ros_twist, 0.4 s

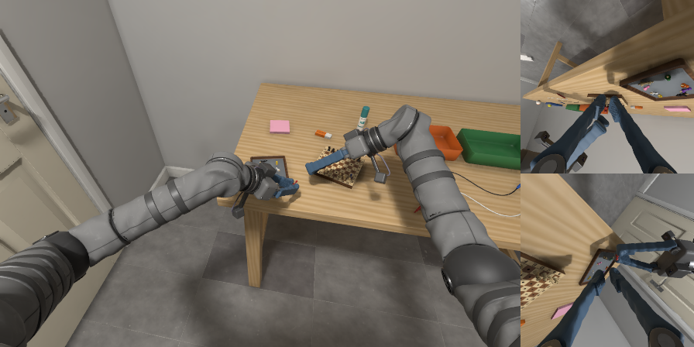R 657 -12 103, -4 76 -65, -77 39 50, 10. L 610 42 64, 55 -56 -62, 71 71 -1, 8. Camera 99 17 629, 68 15 -71, 21 -98 0

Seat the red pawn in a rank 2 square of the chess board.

right_twist: {linear: {x: -0.034, y: 0.044, z: -0.011}, angular: {x: 0.04, y: 0.32, z: -0.21}}
right_gripper: {position: 0.010}
left_twist: {linear: {x: 0.000, y: -0.011, z: 0.002}, angular: {x: -0.09, y: -0.11, z: 0.01}}
left_gripper: {position: 0.008}
